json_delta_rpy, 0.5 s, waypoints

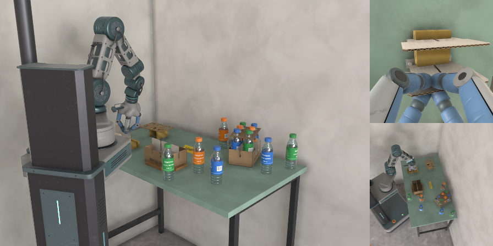R 487 63 109, 14 26 -96, 95 24 21, 3, tips 0 -11 157, 11 0 157, 0 11 157, -11 0 157. Base. Camera -1210 -688 696, 92 25 -29, 26 -97 -1

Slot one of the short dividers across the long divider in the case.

{"arm": {"position": {"x": -39.7, "y": -66.0, "z": 91.6}, "rotation": {"roll": -1.2, "pitch": 2.3, "yaw": -14.1}, "grip": 0.00, "thumb": {"thumb_x": 0.0, "thumb_y": 19.9, "thumb_z": -12.3}, "index": {"index_x": -29.2, "index_y": 0.0, "index_z": -20.9}, "middle": {"middle_x": 0.0, "middle_y": -29.7, "middle_z": -21.0}, "ring": {"ring_x": 30.5, "ring_y": 0.0, "ring_z": -21.4}}}
